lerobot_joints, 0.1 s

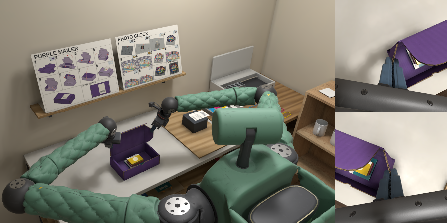R joints 89 48 -95 113 71 -63 34, 789 -137 173, 38 24 -89, 58 -81 3, 2. L joints 86 47 -91 113 69 -66 35, 790 118 171, 38 -23 -89, -57 -82 -3, 2. Torso joints 713. Base. Camera -456 706 1285, 67 -50 -55, -58 -81 4
{"right_j1.pos": 89.5, "right_j2.pos": 48.3, "right_j3.pos": -94.7, "right_j4.pos": 113.5, "right_j5.pos": 70.9, "right_j6.pos": -63.4, "right_j7.pos": 33.8, "right_grip.pos": 2, "left_j1.pos": 86.3, "left_j2.pos": 46.6, "left_j3.pos": -91.0, "left_j4.pos": 113.0, "left_j5.pos": 69.3, "left_j6.pos": -66.0, "left_j7.pos": 35.0, "left_grip.pos": 2, "t1.pos": 712.8, "forward.pos": 0.0, "left.pos": 0.0, "turn_left.pos": 0.0}

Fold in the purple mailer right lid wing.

{"right_j1.pos": 79.8, "right_j2.pos": 46.0, "right_j3.pos": -84.7, "right_j4.pos": 117.4, "right_j5.pos": 56.1, "right_j6.pos": -75.8, "right_j7.pos": 58.3, "right_grip.pos": 0, "left_j1.pos": 81.3, "left_j2.pos": 44.1, "left_j3.pos": -86.7, "left_j4.pos": 116.8, "left_j5.pos": 56.0, "left_j6.pos": -75.4, "left_j7.pos": 59.7, "left_grip.pos": 0, "t1.pos": 711.6, "forward.pos": -0.1, "left.pos": 0.0, "turn_left.pos": 0.0}
